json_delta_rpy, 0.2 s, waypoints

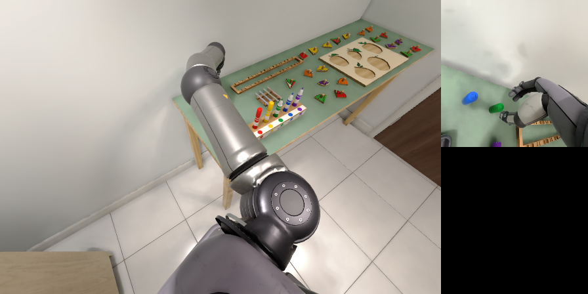R 575 -546 71, 0 0 -100, 67 -74 0, 31, tips 12 17 104, 20 61 105, 5 61 105, -8 34 55. Base. Head -48 58. Camera 97 -53 580, 35 -39 -85, -75 -66 0

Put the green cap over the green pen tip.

{"arm": {"position": {"x": -0.1, "y": 0.2, "z": -23.8}, "grip": 0.30, "thumb": {"thumb_x": 0.0, "thumb_y": 4.0, "thumb_z": -0.5}, "index": {"index_x": 0.0, "index_y": -2.9, "index_z": 0.0}, "middle": {"middle_x": 0.0, "middle_y": -2.4, "middle_z": -0.5}, "ring": {"ring_x": 0.0, "ring_y": 0.0, "ring_z": 0.1}}, "base": {"forward": -0.1, "left": -0.1, "turn_left": 0.0}, "head": {"pan": 0.1, "tilt": 0.0}}
